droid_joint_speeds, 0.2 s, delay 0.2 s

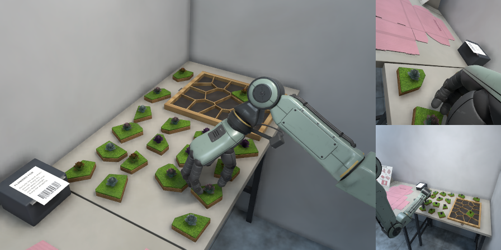R joints 15 -1 113 30 -90 -51, 504 3 49, 0 0 -100, 74 67 0, 41, tips 20 26 149, 31 86 150, 8 86 150, -13 49 80. Torso joints 681. Base. Camera 286 568 671, 36 -72 -59, -89 -46 2

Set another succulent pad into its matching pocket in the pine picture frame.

[0.00, 0.00, -0.01, 0.00, 0.00, 0.00, 0.65, 0.000, 0.000, 0.000, 0.000, 0.000, 0.000, 0.000, 0.000, 0.000, 0.000, 0.000, 0.000, 0.000, 0.000, 0.000, 0.00]
